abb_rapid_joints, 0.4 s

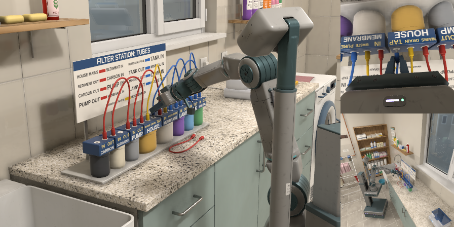R joints -41 12 -37 101 60 30 -67, 650 170 1070, 69 43 -58, -53 85 -1, 13. Torso joints 369. Base. Camera -928 884 1523, 86 -43 -26, -45 -89 -2
MoveAbsJ [-41.4,11.8,-36.7,100.7,59.8,29.7,-66.5], vmax, fine, tool0;
g_MoveTo 12.5;
Set_torso [368.7];
Set_base [0.0,0.0,0.0];

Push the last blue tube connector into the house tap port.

MoveAbsJ [-39.9,12.8,-35.0,102.7,64.0,28.3,-71.2], vmax, fine, tool0;
g_MoveTo 0.0;
